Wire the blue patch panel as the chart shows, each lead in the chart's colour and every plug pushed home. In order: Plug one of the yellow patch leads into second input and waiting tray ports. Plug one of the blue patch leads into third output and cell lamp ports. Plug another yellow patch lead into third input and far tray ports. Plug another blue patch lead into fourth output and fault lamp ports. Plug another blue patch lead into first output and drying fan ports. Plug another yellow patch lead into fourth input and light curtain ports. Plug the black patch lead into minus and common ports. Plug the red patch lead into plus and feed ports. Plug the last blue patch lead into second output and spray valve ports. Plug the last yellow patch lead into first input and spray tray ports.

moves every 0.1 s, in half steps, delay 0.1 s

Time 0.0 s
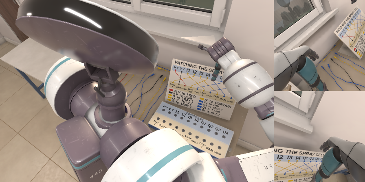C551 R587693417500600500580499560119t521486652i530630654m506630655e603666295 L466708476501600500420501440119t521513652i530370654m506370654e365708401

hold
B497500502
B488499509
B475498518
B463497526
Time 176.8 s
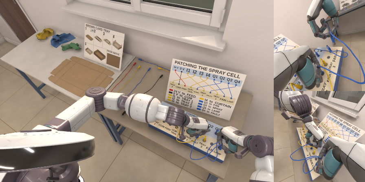C551 R572736334481598494480502598000t524545634i528565636m509556579e570708205 L551756358508600496402507480000t523455633i528434636m509444579e414707399

L498522503
L499516502
L500508500
L498506499
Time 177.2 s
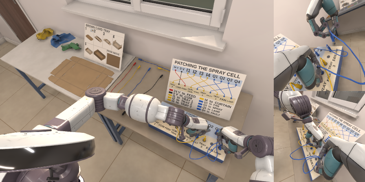C551 R572736334481598494480502598000t524545634i528565636m509556579e570708205 L551756358508600496402507480000t523455633i528434636m509444579e414708399

hold
hold
hold
hold
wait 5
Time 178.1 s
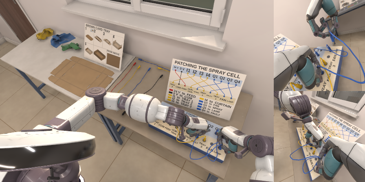C551 R572736334481598494480502598000t524545634i528565636m509556579e570708205 L551756358507600496402506480000t523455633i527434636m509444579e414707399

hold
L500506500t502498502i500502502m500501502
Lt500511513i497485513m500501507
Lt496525517i495470516m500503510
Lt498533516i495466513m500500508
Lt500532510i497478505m500500507
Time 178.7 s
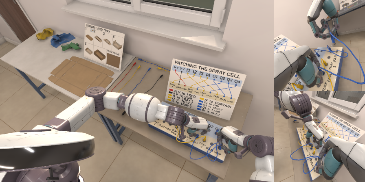C551 R572736334481598494480502598000t524545634i528565636m509556579e570708205 L551756358507600496402506480030t520476650i523406653m509446588e414708399

Lt503513503i499489502m500499505
Lt500504501
hold
L500498500
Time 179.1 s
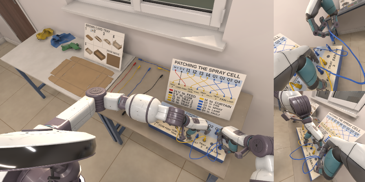C551 R572736334481598494480502598000t524545634i528565636m509556579e570708205 L551756358507600496402506480049t522490653i522395655m509445593e414708399

L500498500
R502500501 L500496500
R504498505 L500494500e504490505
R510492517 L500492500
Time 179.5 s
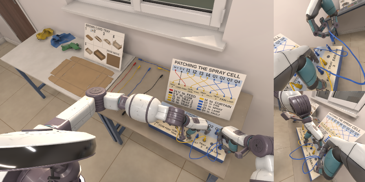C551 R572736335481598494480502598000t524545634i528565636m509556579e570708205 L551756358507600496402506480049t521490653i522395655m509445593e414708399

R519488531 L500488503
R532482551 L499480509
R542476565 L498472513
R546470576 L500462517499500502500
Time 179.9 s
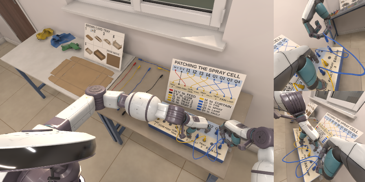C551 R579732345481598494480502598000t524545634i528565636m509556579e572710219 L550751360507600496402506480049t521490653i522395655m509445593e414704401

R549470578 L503452520496500502500
R544480572 L506450519492500504500
R538496560 L511454515489500505500e510468510
R528518543501500498500 L514462508488500503500e515474506
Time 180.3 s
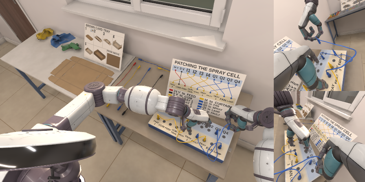C551 R588728358480598493480503598000t524545634i528565636m509556579e574711234 L551743363505600492402503479049t521490653i522395655m509445593e414700402

R517540525 L513472502490500503500
R505552506 L508486499
R496552492 L504492498497500500500
R489548482
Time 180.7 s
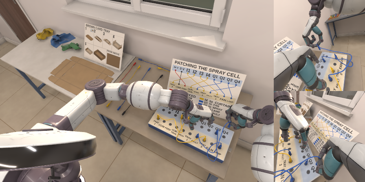C551 R591736363480598494479502598000t524545634i528565636m509556579e573713241 L554738363503599487402500479049t521490653i522395655m509445593e417696403

R485542477
R485536477
R487530481
R492520487
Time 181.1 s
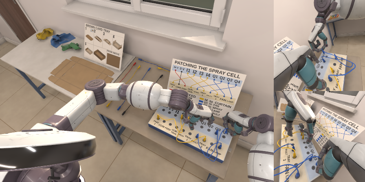C551 R587746358481598494480502598000t524545634i528565636m509556579e570717233 L553737363503599486402500479049t521490653i522395655m509445593e417696403

R498514493
R498506499
hold
hold
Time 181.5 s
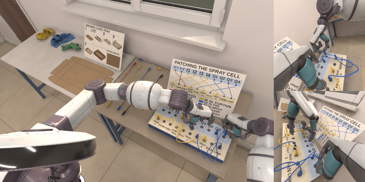C551 R587748357481598494480502598000t524545634i528565636m509556579e570718232 L553737363503599486402500479049t521490653i522395655m509445593e417696403

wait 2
R500506500
R499510502
R499512502
R500510500
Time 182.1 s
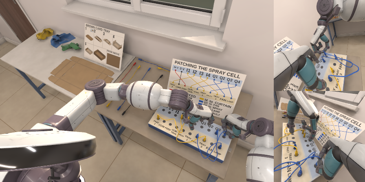C551 R587749357481598494480502598000t524545634i528565636m509556579e570718232 L553737363503599486402500479049t521490653i522395655m509445593e417696403

R501512498
R501514498
R500516500
R500514500
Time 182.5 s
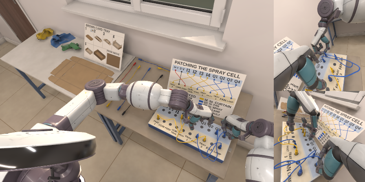C551 R587751357481598494480502598000t524545634i528565636m509556579e569719232 L553737363503599486402500479049t521490653i522395655m509445593e417696403

R500514500
hold
hold
hold
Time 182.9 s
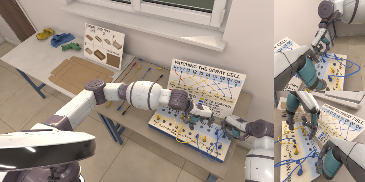C551 R587753357481598494480502598000t524545634i528565636m509556579e569719232 L553737363503599486402500479049t521490653i522395655m509445593e417696403

hold
R498510499501500491500
R497516500505500484500
R496522499504500481500
R497528498503498482500
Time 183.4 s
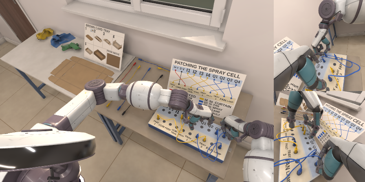C551 R587753357489599496480502598000t524545634i528564636m509556579e569719230 L553737363503599486402500479049t521490653i522395655m509445593e417696403

R498536499
R500542500500500497500
R503536500
hold
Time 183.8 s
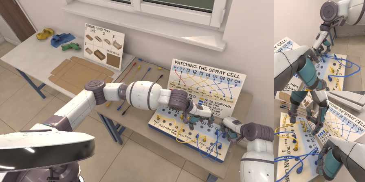C551 R587756357495600497480502598000t523545633i528565635m509556579e568720228 L553737363503599486402500479049t521490653i522395655m509445593e417696403

R500518500
R498510499
R498508499
hold
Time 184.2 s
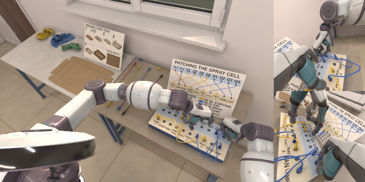C551 R587756357495600497480502598000t523545633i528565635m509556579e568720228 L553738363503599486402500479049t521490653i522395655m509445593e417696403

hold
hold
hold
Ri501495498 L502490501t501498499i500502498
R498508499t502499504i499503505m500499503 L502474504t501494494i500505493
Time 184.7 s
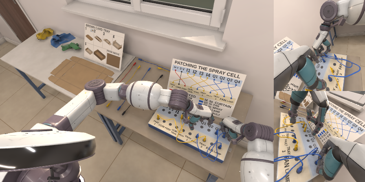C551 R587756357495600497480502598000t523545633i528565636m509556579e568720228 L553737363503599486402500479048t521489653i522396654m509445593e417696403

R498506499t500484515i496518513m500500507 L504450505t502490486i501508488
R498506499t494471518i494535517m500499512 L504434508t502490482i502509484
R500506500t501471514i493543517m500499510 L502422511t502493486i503509488e508452513
R500508503t501481506i495535509 L496422519502500501500t501493494i502509494e501448516
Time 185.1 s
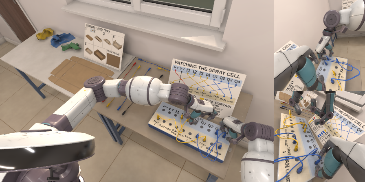C551 R587756357495600496479502598036t520519652i522597653m509554591e568720228 L554723365503599486402500479029t524477635i524408637m509445593e418689405

R505486504i499510501m500500502 L482436531502502501500t500491498i501509498e484458518
R504476501t499497500i500499500 L465462544504504501500t500491500i501505500
R513464502 L449488559504504501500i501505500
R522450504 L438508568504504501500t500499500i501504500
